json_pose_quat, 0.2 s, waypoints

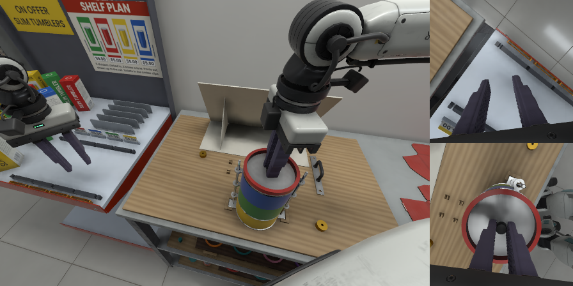R 322 -230 219, 0 0 -100, -94 33 0, 17. L 577 224 141, 0 0 -100, -22 98 0, 36. Base. Head -21 45. Camera 146 -29 532, 66 -25 -71, -36 -93 0
{"right": {"position": [0.322, -0.230, 0.219], "rotation": [0.000, -0.577, 0.816, 0.000], "gripper": 0.017}, "left": {"position": [0.577, 0.224, 0.141], "rotation": [0.000, 0.109, -0.994, 0.002], "gripper": 0.036}, "base": [0.000, 0.000, 0.000], "head": [-0.365, 0.785]}

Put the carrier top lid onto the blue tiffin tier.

{"right": {"position": [0.322, -0.230, 0.214], "rotation": [0.000, -0.577, 0.817, 0.000], "gripper": 0.000}, "head": [-0.364, 0.785]}
